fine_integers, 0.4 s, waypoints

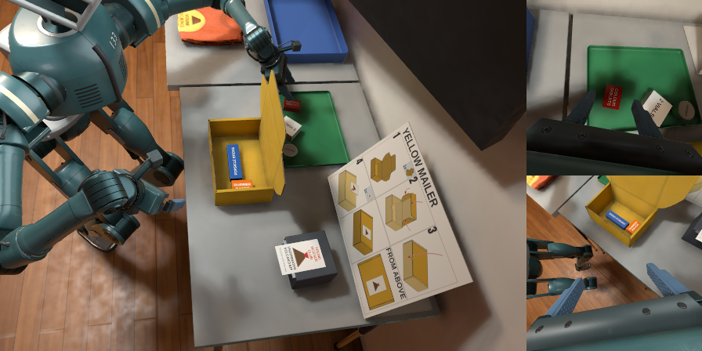R 429 -192 231, 1 57 -82, 100 0 1, 110. L 497 387 88, 53 22 -82, 39 -92 0, 64. Base. Camera 767 -522 1060, -16 50 -85, 87 48 12
42862,-19156,23091,-18804,-18781,-5981,11000,49688,38664,8798,-28328,-5693,-8996,6409,0,0,0

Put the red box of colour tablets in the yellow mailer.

42859,-19160,23084,-18804,-18780,-5978,11000,51501,39386,3497,-28405,-5555,-9005,6410,-4,29,-1
